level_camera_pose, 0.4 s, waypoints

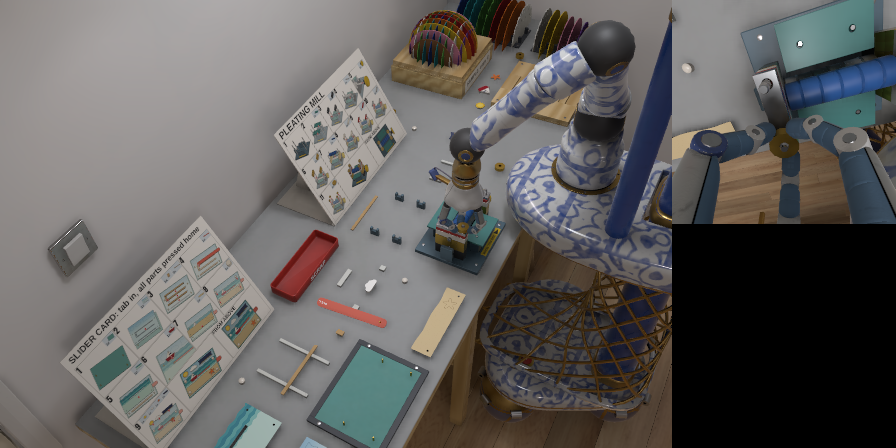R 193 1167 1045, 1 100 0, 97 0 23, 20, tips 0 -18 145, 16 2 144, -13 16 146. Base. Camera 1290, -7 73 68, 100 9 0
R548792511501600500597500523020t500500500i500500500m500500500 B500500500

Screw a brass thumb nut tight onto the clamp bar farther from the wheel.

R548792511501600499598500520004t500512494i478508491m507475491
